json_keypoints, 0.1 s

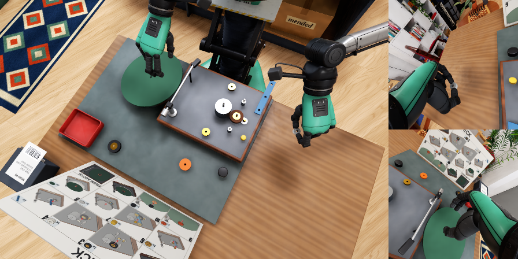R 453 -93 1046, 0 -1 -100, 100 -8 0, 50, tips 15 14 124, 24 79 125, 6 79 125, -10 40 66, -22 39 60. L 488 315 987, 7 2 -100, -86 -51 -7, 5, tips 18 -32 106, 18 -60 108, 6 -45 63, -10 -42 56, -22 -42 51. Base. Camera 745 163 1588, -25 -18 -95, -40 92 -6
{"right": {"points": [453.5, -92.2, 1166.2, 418.6, -90.2, 1046.2, 488.2, -95.8, 1046.2], "thumb": [15.3, 14.5, 124.4], "index": [23.8, 79.3, 125.1], "middle": [6.1, 79.2, 125.4], "ring": [-9.7, 40.2, 66.0], "little": [-21.5, 39.3, 59.8]}, "left": {"points": [479.7, 312.7, 1106.9, 477.1, 308.7, 986.3, 498.3, 321.3, 988.0], "thumb": [17.8, -32.4, 106.3], "index": [18.1, -59.7, 108.0], "middle": [6.5, -44.6, 62.8], "ring": [-9.9, -42.3, 55.9], "little": [-21.8, -41.5, 50.6]}, "base": [0.0, 0.0, 0.000]}

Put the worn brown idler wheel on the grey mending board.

{"right": {"points": [458.6, -35.9, 1164.6, 424.1, -33.6, 1044.5, 493.8, -39.2, 1044.7], "thumb": [15.4, 14.1, 124.4], "index": [23.8, 79.5, 125.1], "middle": [6.1, 79.4, 125.4], "ring": [-9.8, 40.2, 66.1], "little": [-21.3, 39.3, 59.9]}, "left": {"points": [481.8, 342.8, 1109.9, 481.6, 340.4, 989.5, 498.7, 350.6, 991.0], "thumb": [17.8, -36.4, 103.7], "index": [19.6, -53.4, 104.2], "middle": [6.5, -44.6, 62.7], "ring": [-10.4, -41.8, 56.5], "little": [-21.2, -41.1, 50.9]}, "base": [-0.1, -0.1, 0.000]}
